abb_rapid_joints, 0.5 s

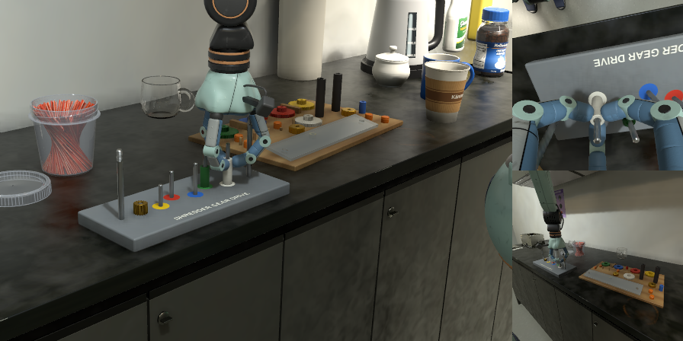R joints -42 36 106 -10 32 -4, 342 327 47, 0 0 -100, 58 81 0, 9, tips 0 -13 132, 11 6 132, -10 5 132. Torso joints 274. Base. Camera -505 1048 447, 69 -64 -34, -67 -74 3
MoveAbsJ [-41.8,36.0,106.4,-10.3,32.0,-4.1], vmax, fine, tool0;
g_MoveTo 9.1;
Set_thumb [0.0,-13.2,131.9];
Set_index [11.5,5.7,132.1];
Set_middle [-10.1,5.5,132.0];
Set_torso [274.3];
Set_base [0.0,0.0,0.0];

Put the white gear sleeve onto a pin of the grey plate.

MoveAbsJ [-41.8,36.1,106.4,-10.4,31.9,-4.1], vmax, fine, tool0;
g_MoveTo 18.7;
Set_thumb [0.0,-17.8,132.0];
Set_index [15.6,7.9,132.2];
Set_middle [-14.6,7.6,132.2];
Set_base [-0.2,-0.2,0.0];
